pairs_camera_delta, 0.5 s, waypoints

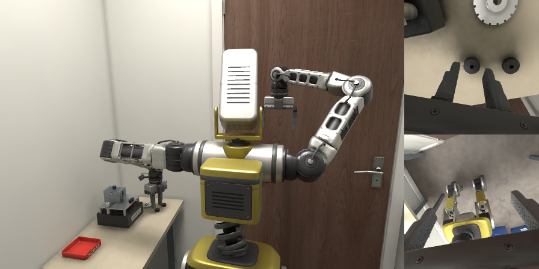R 308 -33 1175, 2 97 23, 96 4 -29, 110. L -227 352 1452, 2 97 23, 61 -19 77, 34. Base. Camera 707, -2 -97 -23

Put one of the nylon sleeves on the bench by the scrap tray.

R: position x=+0 y=+0 z=+0 | L: position x=-101 y=-110 z=-87 rotation rx=+0.5 ry=+33.7 rz=+7.4 grip=-3 | base forward=+0 left=+0 turn_left=+0.0
